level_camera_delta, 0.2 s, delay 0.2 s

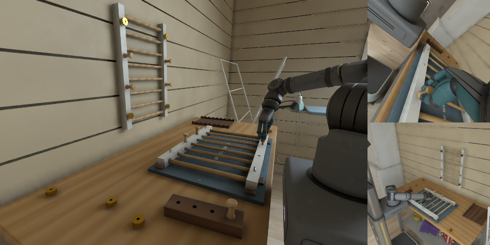R 321 230 685, -2 100 0, -74 -1 -67, 5, tips 12 28 104, 20 44 105, 5 47 105. Base. Camera 309, 0 24 97, 100 0 0

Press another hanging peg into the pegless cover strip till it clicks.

R499500499500500500495t501507498i500498499m500496498
